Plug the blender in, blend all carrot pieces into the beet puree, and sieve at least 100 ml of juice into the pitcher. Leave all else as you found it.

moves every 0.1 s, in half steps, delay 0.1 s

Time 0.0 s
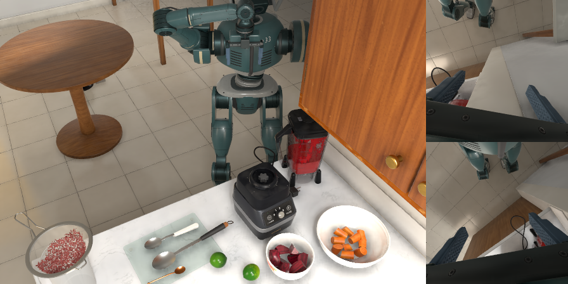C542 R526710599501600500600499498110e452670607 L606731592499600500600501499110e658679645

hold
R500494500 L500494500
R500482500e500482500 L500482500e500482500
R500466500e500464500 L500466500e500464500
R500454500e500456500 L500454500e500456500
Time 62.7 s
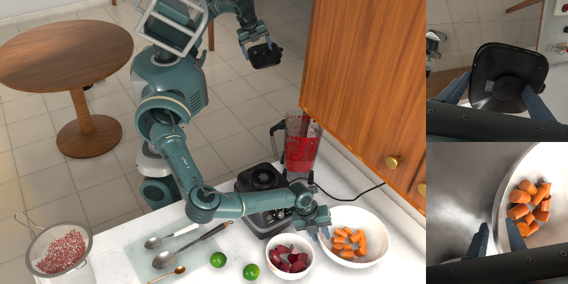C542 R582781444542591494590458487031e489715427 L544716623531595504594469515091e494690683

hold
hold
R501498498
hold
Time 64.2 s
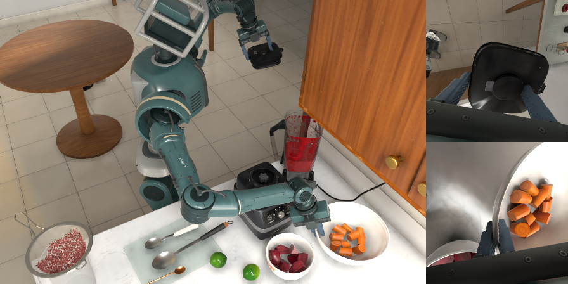C542 R578771441539592495591460488008e485712425 L544716623531595504594469515091e494690683

R453414487498490494500
R451414494498490494500
R452412504498490494500
R453410517500488494500
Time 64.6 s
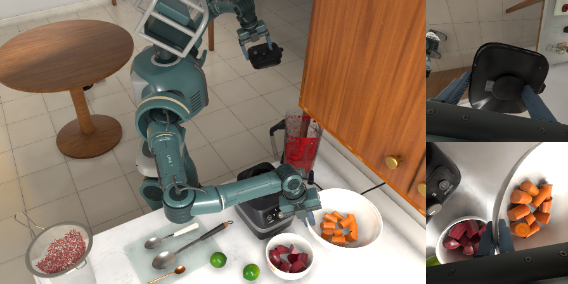C542 R567753439540592498592460495008e474706421 L544716623531595504594469515091e494690683

R456408528500484494500
R456408538498482494500
R457412550498482494500
R461418558500482494500
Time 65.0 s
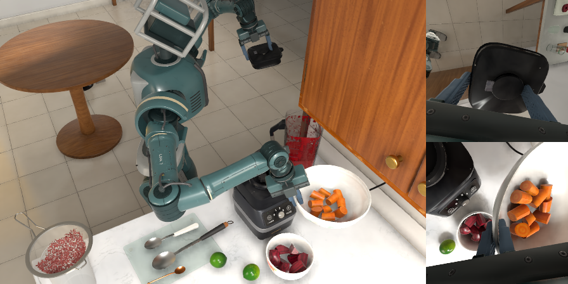C542 R557734446540592503592460506008e467702420 L544716623531595504594469515091e494690683

R466426567500482494500
R468434577500482494500
R471444588500482494500e520484505
R475450595501482496500
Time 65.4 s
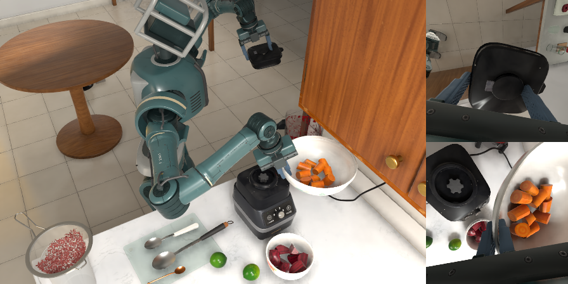C542 R550720461539592508590460518008e468699420 L544716623531595504594469515091e494690683

R476454599503482495500
R478460599502482493500
R478466599502482493500
R477470603503482495500
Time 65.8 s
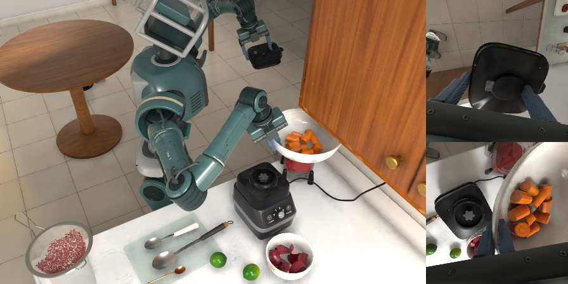C542 R545712483538592513587460530008e479695423 L544716623531595504594469515091e494691683

R477478603503482495500e561474529
R479484603502482493500e561472534
R480490605503482495500e567474544
R480494605503484495500e569476550
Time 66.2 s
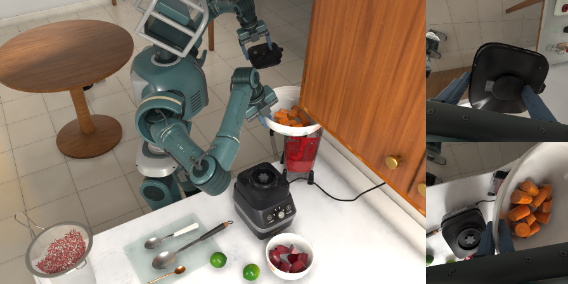C542 R540709506536592518582460541008e494690430 L544716623531595504594469515091e494690683

R480496605505484497500e566480555
R478498605508484498500e561480559
R474502606513488501500e555484560
R474504604516490504500e551492559
